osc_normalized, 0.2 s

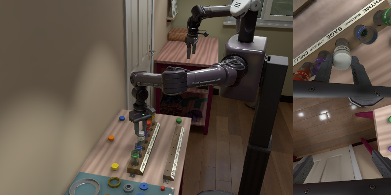R 397 -320 366, 0 0 -100, 0 100 0, 110. L 457 329 133, -5 6 -100, 49 87 3, 34. Base. Camera -45 1392 912, 36 -82 -44, -91 -41 1

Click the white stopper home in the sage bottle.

[-0.001, -0.002, 0.000, 0.000, 0.000, 0.000, -1.00, -0.019, 0.016, -0.036, -0.059, -0.037, 0.000, 1.00, 0.000, 0.000, 0.000]
